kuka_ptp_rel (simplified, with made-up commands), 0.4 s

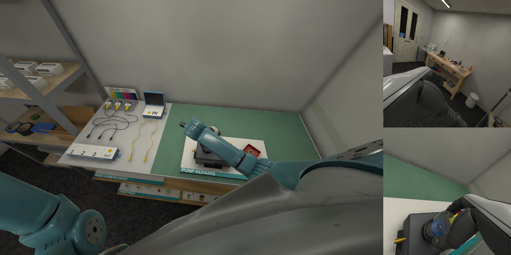R joints 15 16 -27 95 -16 -108 98, 407 -286 969, 0 0 -100, 19 -98 0, 62, tips 16 8 124, 21 84 126, 5 85 126. L joints 31 -9 4 137 114 99 -100, 409 408 1358, 79 38 -48, 43 -90 0, 96, tips 15 12 123, 21 -106 124, 4 -106 125. Torso joints 520. Base. Head -26 51. Camera 87 -34 1572, 57 -28 -78, -44 -90 0

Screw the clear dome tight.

R: PTP_REL {A1 0.20, A2 -0.08, A3 -0.01, A4 -0.30, A5 0.02, A6 0.10, A7 -0.01}
R: GRIP(61.1)
R: SET_thumb({thumb_x -1.3, thumb_y 3.6, thumb_z 0.6})
R: SET_index({index_x 0.0, index_y -2.9, index_z 0.0})
R: SET_middle({middle_x -1.0, middle_y -2.8, middle_z 0.0})
